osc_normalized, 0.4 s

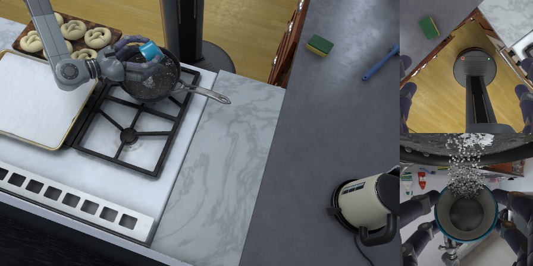R 419 -377 192, -5 97 -25, -100 -5 0, 70, tips 22 -45 175, 22 44 175, -22 40 175, -22 -39 175. L 507 128 438, 0 0 -100, 0 -100 0, 151, tips 22 88 176, 22 -88 176, -22 -88 176, -22 88 176. Camera 1060 -547 985, -35 21 -91, 47 88 2

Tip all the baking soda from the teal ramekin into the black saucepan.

[0.001, 0.005, 0.084, 0.222, 0.005, 0.001, 0.27, 0.000, 0.000, 0.000, 0.000, 0.000, 0.000, 0.000, 0.000, 0.000, 0.000, 0.000, 0.000, 0.000, 0.000, 0.000, 0.000, 0.000, 0.000, -1.00, 0.000, 0.000, 0.000, 0.000, 0.000, 0.000, 0.000, 0.000, 0.000, 0.000, 0.000, 0.000]
